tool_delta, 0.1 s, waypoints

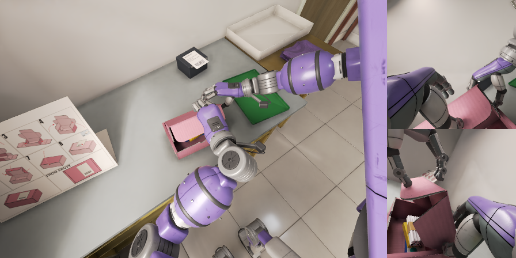R 38 556 413, -55 83 -10, -83 -53 16, 39, tips 15 23 123, 20 77 125, 4 77 125, -12 72 122. L 16 475 314, -22 80 56, 30 60 -74, 51, tips 15 -14 124, 21 -80 125, 4 -80 125, -12 -81 121. Base. Camera 1453, -5 87 49, 100 6 0

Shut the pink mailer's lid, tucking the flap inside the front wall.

R499497504501500500509t500490501i500499500r500500500 L500499518497500500501t500500500i500500500r500500500 B500500500
